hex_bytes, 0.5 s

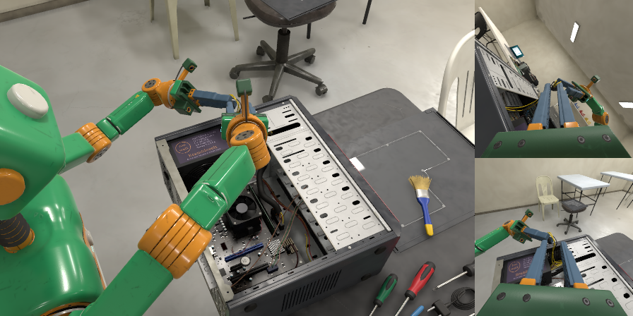R 1 622 645, -7 45 89, 100 8 4, 27. L -22 654 696, 80 -32 -50, -46 -87 -18, 12. Camera 908, 0 77 64, 100 0 0

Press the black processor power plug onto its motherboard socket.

8087F87DB800800800AA0800800800800800800E2D
